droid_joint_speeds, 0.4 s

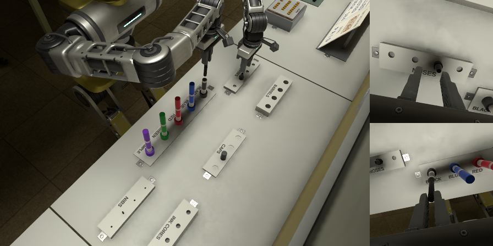R joints 103 -11 -92 91 -78 86 -79, 296 140 204, 0 0 -100, -1 -100 0, 11. L joints 99 70 -118 115 -95 71 -135, 375 316 74, 0 0 -100, -1 -100 0, 33. Torso joints 363. Base. Camera 667 -479 906, -33 43 -84, 80 60 0

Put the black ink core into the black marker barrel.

[-0.04, 0.00, -0.04, 0.01, -0.04, -0.04, 0.01, 0.92, 0.00, 0.00, 0.00, 0.00, 0.00, 0.00, 0.00, 0.70, 0.000, 0.000, 0.000, 0.000]
